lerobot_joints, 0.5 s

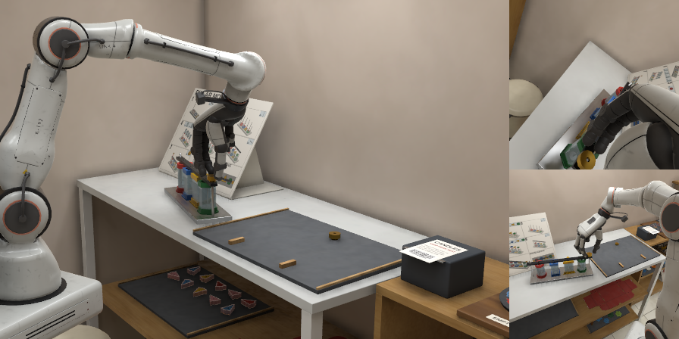R joints 36 11 95 6 99 -138, 519 -174 935, 1 -2 -100, 44 90 -1, 34, tips 22 39 176, 34 94 178, 9 94 177, -14 57 94, -30 55 85. Torso joints 340. Base. Camera -880 -1124 1350, 84 49 -24, 51 -86 0
{"j1.pos": 35.7, "j2.pos": 10.8, "j3.pos": 94.6, "j4.pos": 6.3, "j5.pos": 98.8, "j6.pos": -137.7, "grip.pos": 25, "thumb_x.pos": 21.5, "thumb_y.pos": 38.7, "thumb_z.pos": 176.4, "index_x.pos": 33.8, "index_y.pos": 93.9, "index_z.pos": 178.0, "middle_x.pos": 9.2, "middle_y.pos": 93.7, "middle_z.pos": 177.4, "ring_x.pos": -14.1, "ring_y.pos": 56.9, "ring_z.pos": 94.1, "little_x.pos": -30.2, "little_y.pos": 55.4, "little_z.pos": 84.7, "t1.pos": 339.5, "forward.pos": 0.0, "left.pos": 0.0, "turn_left.pos": 0.0}

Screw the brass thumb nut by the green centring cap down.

{"j1.pos": 34.4, "j2.pos": 16.4, "j3.pos": 88.4, "j4.pos": -1.3, "j5.pos": 109.7, "j6.pos": -150.8, "grip.pos": 25, "thumb_x.pos": 21.6, "thumb_y.pos": 38.5, "thumb_z.pos": 176.5, "index_x.pos": 33.8, "index_y.pos": 93.6, "index_z.pos": 177.6, "middle_x.pos": 9.2, "middle_y.pos": 93.4, "middle_z.pos": 177.6, "ring_x.pos": -14.1, "ring_y.pos": 56.9, "ring_z.pos": 94.2, "little_x.pos": -30.3, "little_y.pos": 55.9, "little_z.pos": 84.0, "t1.pos": 339.5, "forward.pos": 0.0, "left.pos": -0.1, "turn_left.pos": 0.0}
